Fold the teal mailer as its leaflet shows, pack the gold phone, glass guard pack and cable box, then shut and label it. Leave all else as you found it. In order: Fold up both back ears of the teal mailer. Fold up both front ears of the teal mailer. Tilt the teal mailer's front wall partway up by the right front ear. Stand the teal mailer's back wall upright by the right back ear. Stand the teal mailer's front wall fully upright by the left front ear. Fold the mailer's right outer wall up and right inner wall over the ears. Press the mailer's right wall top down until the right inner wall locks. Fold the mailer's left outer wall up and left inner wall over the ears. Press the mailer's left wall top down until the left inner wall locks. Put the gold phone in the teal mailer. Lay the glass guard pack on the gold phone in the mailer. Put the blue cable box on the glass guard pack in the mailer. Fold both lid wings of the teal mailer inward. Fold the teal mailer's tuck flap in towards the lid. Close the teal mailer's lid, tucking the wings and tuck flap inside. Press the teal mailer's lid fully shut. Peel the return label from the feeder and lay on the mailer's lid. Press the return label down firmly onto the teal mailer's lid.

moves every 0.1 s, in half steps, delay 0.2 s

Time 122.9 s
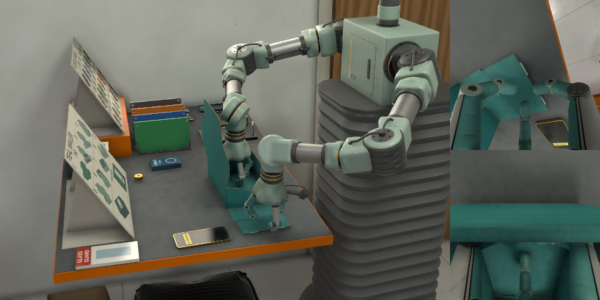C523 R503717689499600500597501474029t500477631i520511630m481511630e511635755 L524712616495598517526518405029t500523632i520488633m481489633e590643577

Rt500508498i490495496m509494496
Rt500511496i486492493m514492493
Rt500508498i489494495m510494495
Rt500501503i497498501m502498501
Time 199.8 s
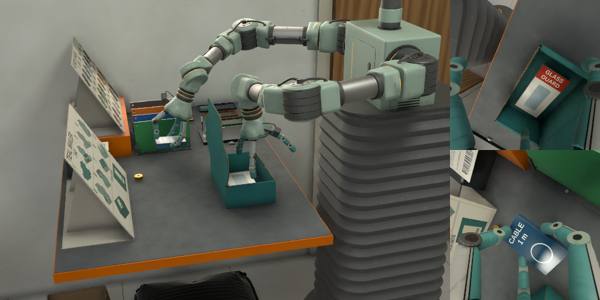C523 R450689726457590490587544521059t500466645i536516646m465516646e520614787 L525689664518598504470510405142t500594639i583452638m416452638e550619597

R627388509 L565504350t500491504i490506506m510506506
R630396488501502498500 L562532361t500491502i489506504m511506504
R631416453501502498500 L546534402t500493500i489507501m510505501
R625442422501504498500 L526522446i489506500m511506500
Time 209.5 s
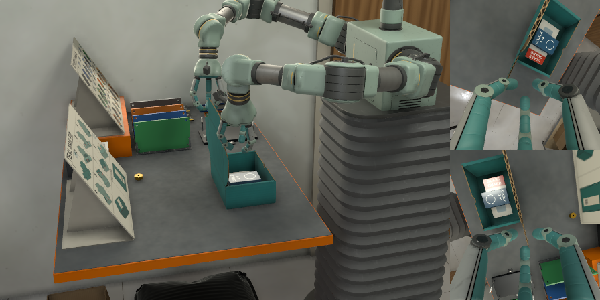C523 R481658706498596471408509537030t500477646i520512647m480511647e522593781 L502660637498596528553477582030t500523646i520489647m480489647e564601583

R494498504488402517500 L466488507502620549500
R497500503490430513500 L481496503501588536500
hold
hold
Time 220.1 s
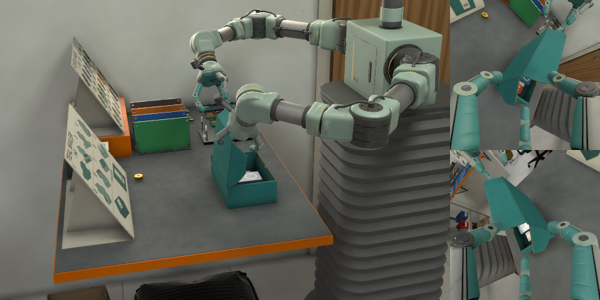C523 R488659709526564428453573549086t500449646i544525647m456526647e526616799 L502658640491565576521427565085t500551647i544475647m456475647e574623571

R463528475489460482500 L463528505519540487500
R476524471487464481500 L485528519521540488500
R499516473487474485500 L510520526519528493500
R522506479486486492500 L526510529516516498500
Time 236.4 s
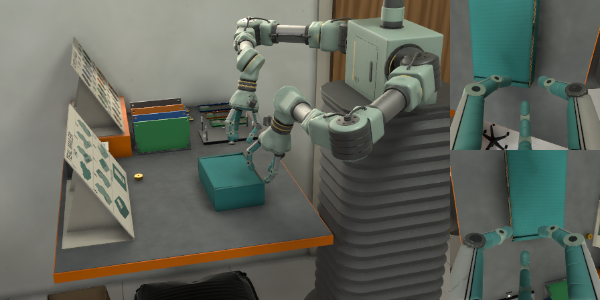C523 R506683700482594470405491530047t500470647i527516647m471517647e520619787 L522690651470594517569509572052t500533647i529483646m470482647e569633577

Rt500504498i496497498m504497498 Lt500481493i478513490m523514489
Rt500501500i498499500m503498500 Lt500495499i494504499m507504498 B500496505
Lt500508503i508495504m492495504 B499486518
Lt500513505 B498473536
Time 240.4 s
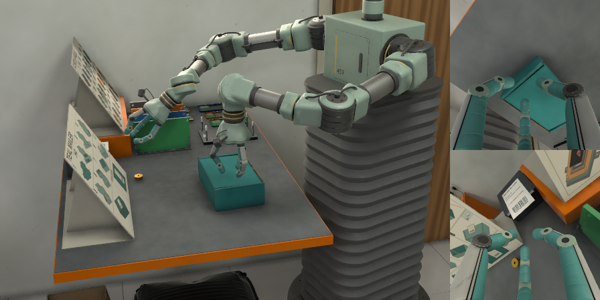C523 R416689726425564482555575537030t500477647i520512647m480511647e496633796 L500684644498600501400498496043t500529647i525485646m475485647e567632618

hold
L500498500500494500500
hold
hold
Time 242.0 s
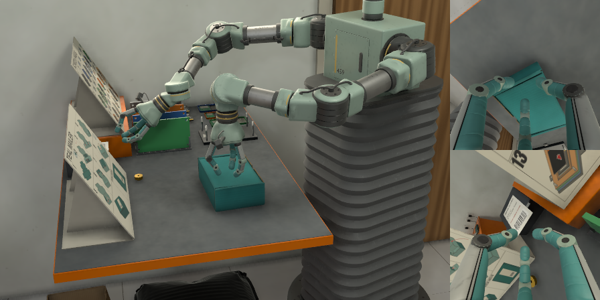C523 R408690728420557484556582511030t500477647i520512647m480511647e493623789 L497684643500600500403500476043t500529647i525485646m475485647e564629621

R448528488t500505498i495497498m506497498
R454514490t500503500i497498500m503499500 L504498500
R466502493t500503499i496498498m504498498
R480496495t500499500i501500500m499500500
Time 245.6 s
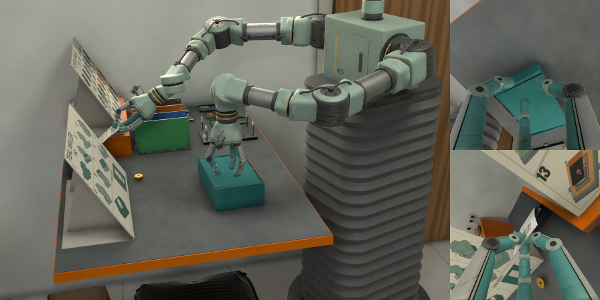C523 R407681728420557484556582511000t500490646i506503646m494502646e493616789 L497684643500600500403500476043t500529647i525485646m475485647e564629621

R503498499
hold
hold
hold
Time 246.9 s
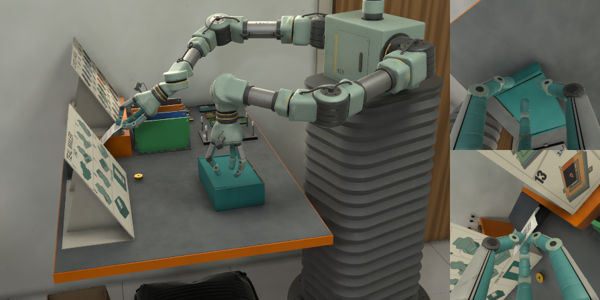C523 R409680728420558484557582512000t500490646i506503646m494502646e494616790 L497684643500600500403500476043t500529647i525485646m475485647e564630621

R638480457503498493500e501444478
R635484444504498491500e497434448
R627488432504500491500e494438430
R622490423502500490500e494452416
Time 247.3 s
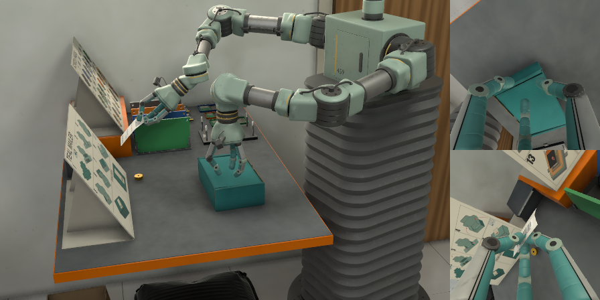C523 R432675723423562483561579513000t500490646i506503646m494502646e495605792 L497684643500600500403500475043t500529647i525485646m475485647e564630621

R617490416502500490500e494466405
R613488410501498492500e497474395
R612486408503498493500e500474393
R613486406503498493500e504478388
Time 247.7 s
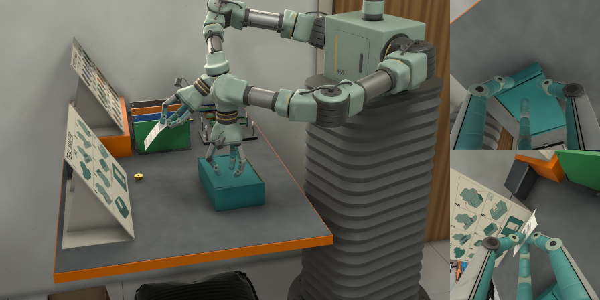C523 R449674712426566483564575514000t500490646i506503646m494502646e494599783 L497684643500600500403500475043t500529647i525485646m475485647e564630621

R612484408501498492500e511480387
R615484411501498492500
R617484416501498492500
R620484423501498492500
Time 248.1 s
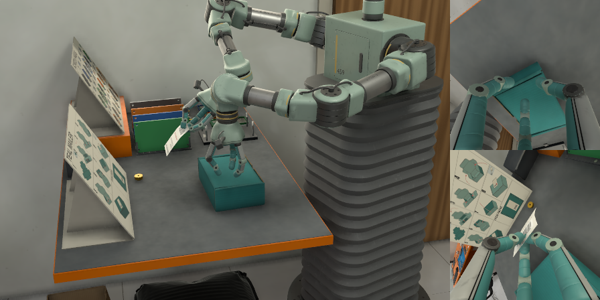C523 R467673697429569484567572516000t500490646i506503646m494502646e495595765 L497684643500600500403500476043t500529647i525485646m475485647e564630621

R622490428501498492500
R618496437502498490500
R587500458
R549500478
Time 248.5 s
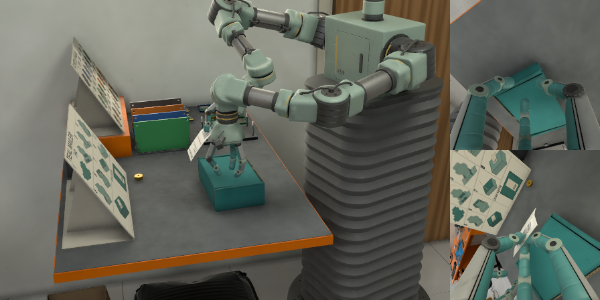C523 R489670682433572483570569517000t500490646i506503646m494502646e500592743 L497684642500600500403500476043t500529647i525485646m475485647e564630621

hold
hold
hold
R501498503
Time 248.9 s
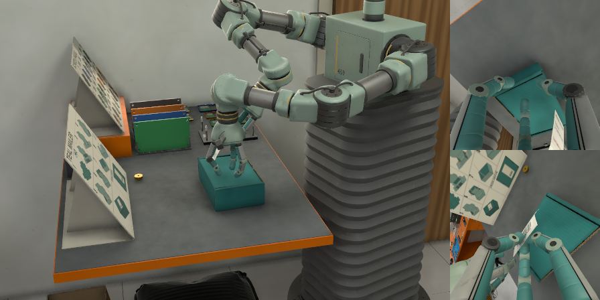C523 R497671678435574484572567518000t500490646i506503646m494502646e502592739 L497684642500600500403500476043t500529647i525485646m475485647e564630621

hold
hold
R499500502 L503496503
hold
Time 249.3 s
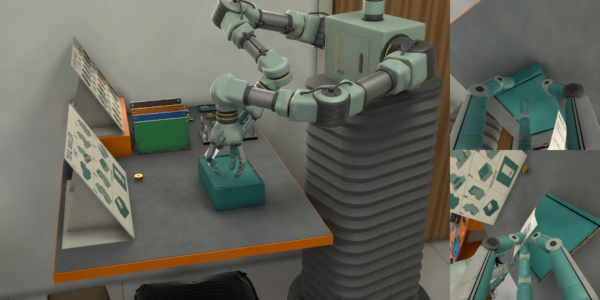C523 R497671678435574484572567518000t500490646i506503646m494502646e502592739 L497684642500600500403500476043t500529647i525485646m475485647e564630621

hold
hold
hold
R507516503495494498500
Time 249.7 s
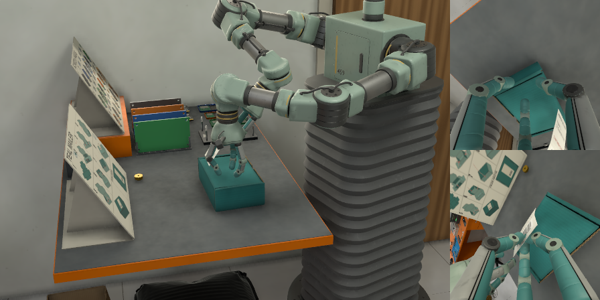C523 R497671678435574484572567518000t500490646i506503646m494502646e502592739 L497684643500600500403500476043t500529647i525485646m475485647e564630621

R511536505490490498500
R513544506490490498500
R511540505e491532500 L499498506
R517534506496498500500 L492504533
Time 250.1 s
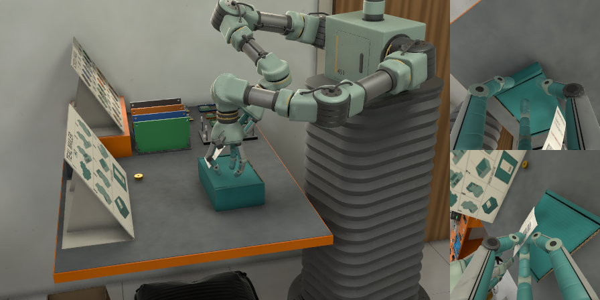C523 R498675678436574479572567519000t500490646i506503646m494502646e501594740 L497684643500600500403500476043t500529647i525485646m475485647e564630621

R527534508 L481510566499500502500
R533538508499500502500 L474518591
R534542511498500504500e510520463 L469520602498500504500
R531546509e520508452 L468520604
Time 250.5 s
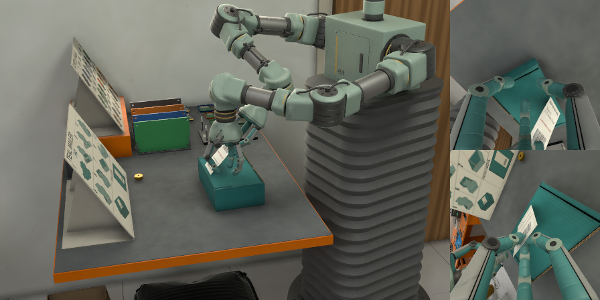C523 R500681679437574477572567518000t500490646i506503646m494503646e500599739 L495685648500600500403500476043t500529647i525485646m475485647e562630623

R525546507e527498444 L467520603e457502581
R520544505501500503500e529496445 L468522600500500504500e459504580
R514538504501500503500e528498451 L472524592e464506580
R507526503e518500469 L480526568e478520563
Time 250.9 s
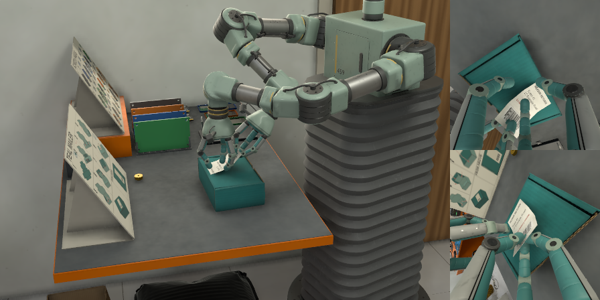C523 R505690680436573476571569518000t500490646i506503646m494503646e504600729 L489689667499600499403498475043t500529647i525485646m475485647e554632638

L492528538499500502500e488522541
L498528514
L503526503
hold
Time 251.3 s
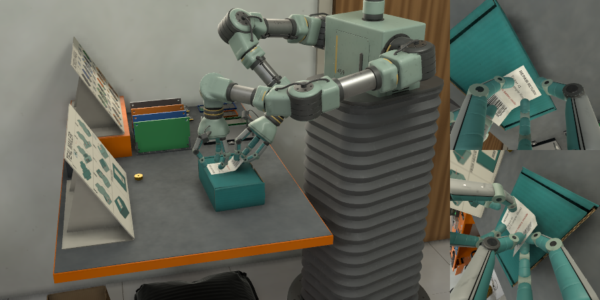C523 R506693681435572476570569518000t500490646i506503646m494503646e507600725 L486694675497600499403497475043t500529647i525485646m475485647e551635646

hold
L503508499
hold
Lm499499501
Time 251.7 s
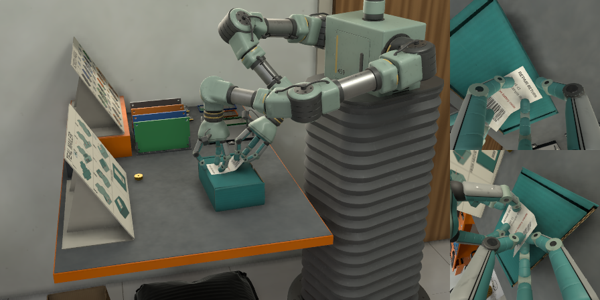C523 R506693681435572476570569518000t500490646i506503646m494503646e507600725 L486695676497600499403497475042t500529647i526486646m475486646e551636646

hold
Rt500503499i496498498m504498498
Rt500499500i499500500m501500500 Lm498499501
Rt500498500i501501500m499501500 Li500500501
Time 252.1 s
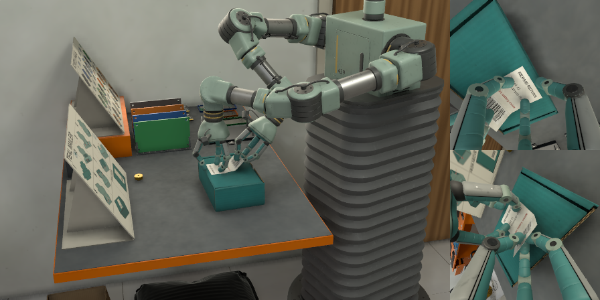C523 R506693681435572476570569518000t500490646i506503646m494503646e507600725 L486695676497600499403497475042t500529647i526485646m475485646e551636646

Rt500497500i502501500m497502500
R502498501t500497500i503502500m496502500
Rt500493500i508505500m490506500
Rt500495500i509505500m489507501
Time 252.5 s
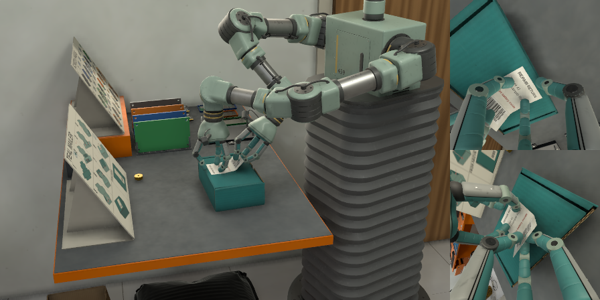C523 R506693681435572476570569518005t500486646i508504646m492504646e507600725 L486695676497600499403497475043t500529647i525485646m475485646e551636646

Ri507504500m488507501
Rm488506502
Rm488505502 Li500500501m497500502
R506492501499500497500m499500501
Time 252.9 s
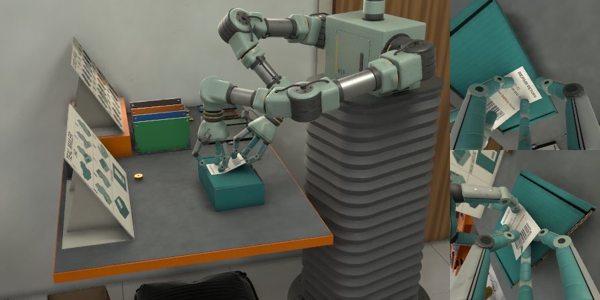C523 R506693681435572476570569518022t500482646i516509646m483510646e507600725 L486695676497600499403497475043t500529647i526485646m475485646e551636646

R514480504501500492500m503498500
R521470507501500487500
R525462507503500484500m503498500
R525458513504500482500
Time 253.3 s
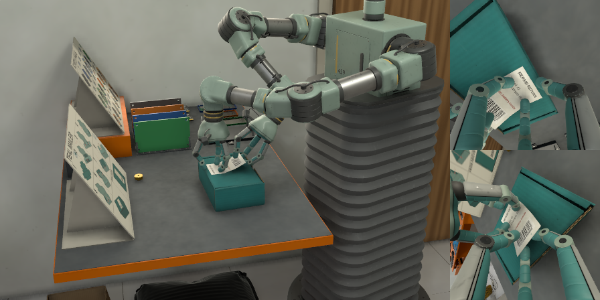C523 R507692681437574477572567518023t500481646i517509646m481511646e507599725 L486695676497600499403497475042t500529647i525485647m475485647e551636646

R521456522506500483500
R502452545506500483500t500491500i507505500m493504500
R472448573506500483500t500482500i515509500m485508500e467454617 Lm496499501
R445446598504500482500t500480500i517510500m483510500e462454658 Li501500501
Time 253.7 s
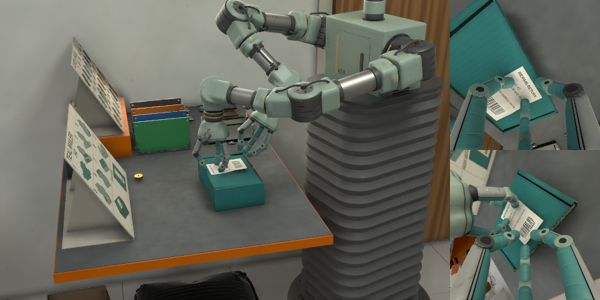C523 R511685684445581479578559520025t500479647i518510646m482510647e504592734 L486695676497600499403497475042t500529647i525485647m475485647e551636646

R428444610504500482500t500487500e469454681
R424444615504500482500e483460690
R424444615503500484500e497470692 L504508502
R425446613503500484500e506496691
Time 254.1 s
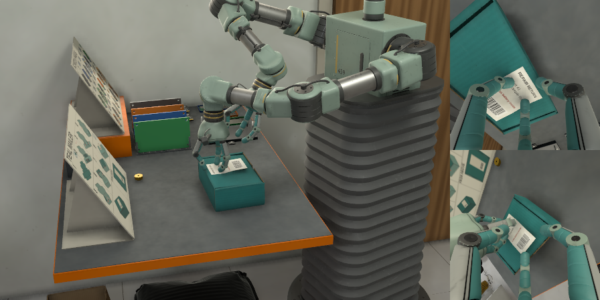C523 R501676701453586481584550521063t500460647i534520647m466520647e499584761 L486695676497600499403497475043t500529647i525485647m475485646e551635646

R424444611505500485500e513516690
R437454592504500486500e516528654 Li502500501
R460470559
R483486528
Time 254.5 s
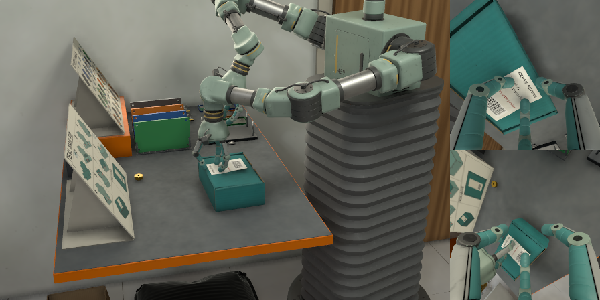C523 R490669717460590482588543522064t500460647i535520646m465520647e499583785 L486695676497600499403497475042t500529647i525485647m475485646e551635646

Li501500500
hold
Lm496499502
hold
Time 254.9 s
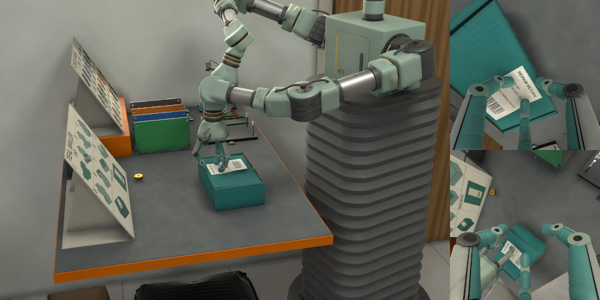C523 R486666722463591483589540522064t500460647i535520646m465520647e501586797 L486695676497600499403497475043t500529647i526485647m475485646e551636646

Li500500501
L505500498
L507490499m495499502
L524486504
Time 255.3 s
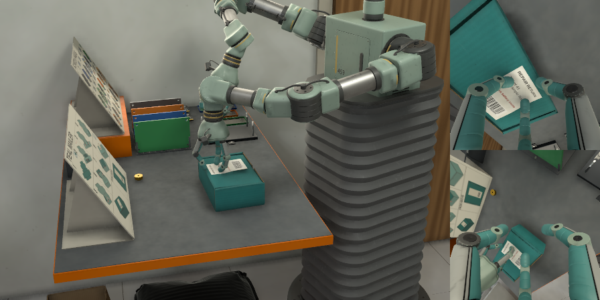C523 R486666722463591483589541522064t500460647i535520646m465520647e501586797 L486695676497600499403497475043t500529647i526485647m475485647e551636646

L552488512
L562498513i499500499m501500499
L551512510m503500499
L529518504m503501499
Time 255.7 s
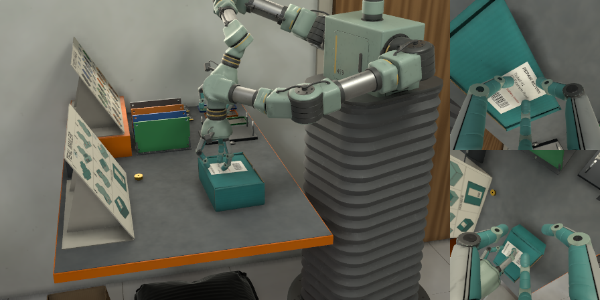C523 R486666722463591483589540522064t500460647i535520646m465520647e501586797 L489694677497600499403497475046t500529647i526485647m471485648e552635643

hold
L505502498m501499500e500496500
L505490498m501498500e499484497
L523486502e504484486
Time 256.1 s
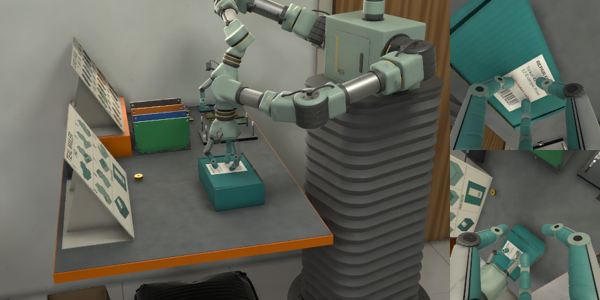C523 R486666722463591483589541522064t500460647i535520646m465520647e501586797 L494696678497600499403496475043t500530647i525486646m474487646e555638639

L552488510m501498500
L564498513
L552512510m500500501
L528518506m500501500
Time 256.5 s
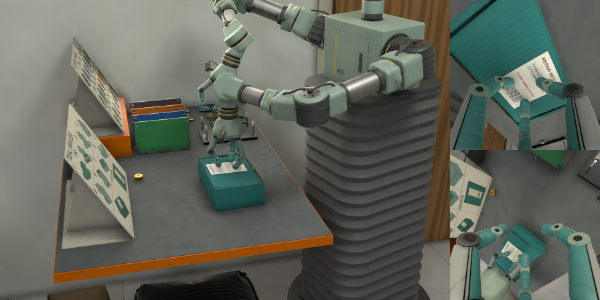C523 R486666722463591483589540522064t500460647i535520646m465520647e501586797 L498695679497600499403497475043t500530647i525486646m475485646e555636637

hold
L504502500m499500500
L504490500
R503498499 L519486502
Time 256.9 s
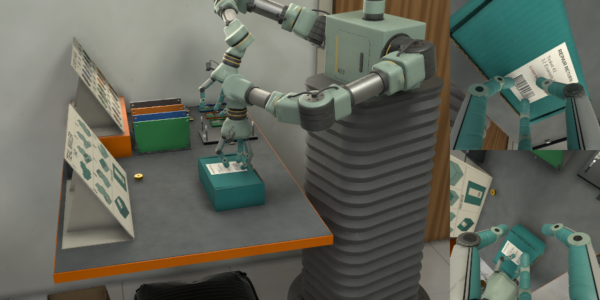C523 R486666722463591483589541522064t500460647i535520646m465520647e501586797 L503696680496600499403496475042t500530647i525486646m475486646e557638634

L539486506
L546496510
L538512508
L523518504
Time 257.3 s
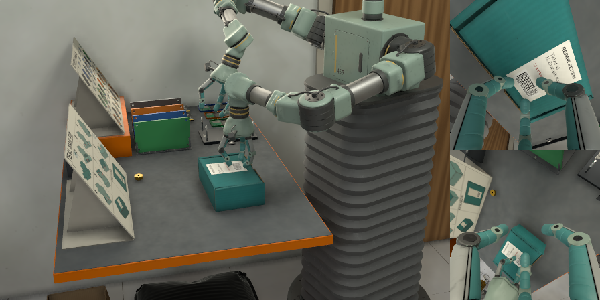C523 R486666722463591483589540522064t500460647i535520646m465520647e501586797 L506695681497600499403497475043t500530647i525485646m474486646e558637633

L508514501
L504500500
L503484499
L504454491t500510500i508495500m491495500
